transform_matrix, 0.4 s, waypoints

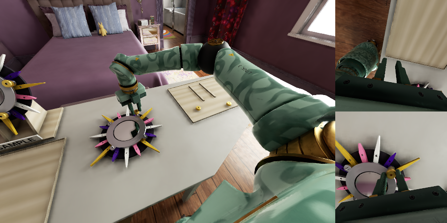R 613 -166 68, 0 -1 -100, 3 -100 1, 24. L 414 277 163, -1 0 -100, 96 -27 -1, 24. Base. Head -37 46. Camera 211 -48 467, 55 -42 -72, -60 -80 0
right matrix: 1.000 0.027 0.000 0.613 0.027 -1.000 -0.009 -0.166 0.000 0.009 -1.000 0.068; gripper: 0.024
left matrix: 0.267 0.964 -0.012 0.414 0.964 -0.267 0.001 0.277 -0.002 -0.012 -1.000 0.163; gripper: 0.024
base: 0.000 0.000 0.000
head: -0.645 0.804

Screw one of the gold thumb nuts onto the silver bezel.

right matrix: 1.000 0.027 -0.006 0.613 0.027 -1.000 -0.005 -0.166 -0.006 0.004 -1.000 0.062; gripper: 0.016
